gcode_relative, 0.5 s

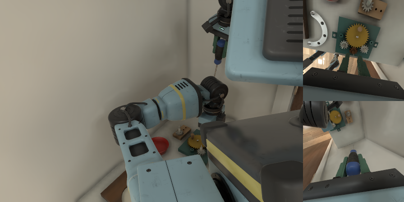R 618 -47 363, 28 -1 -96, 78 58 23, 29. L 489 22 85, 0 0 -100, 66 -75 0, 24. Base. Camera -118 282 695, 83 -7 -56, -15 -98 -9

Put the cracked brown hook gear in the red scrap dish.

T1 G91 G1 X0.0 Y0.0 Z0.0 A0.0 B0.0 C0.0 S0.4
T2 G91 G1 X0.3 Y0.1 Z-11.2 A0.2 B0.1 C-0.1 S24.4
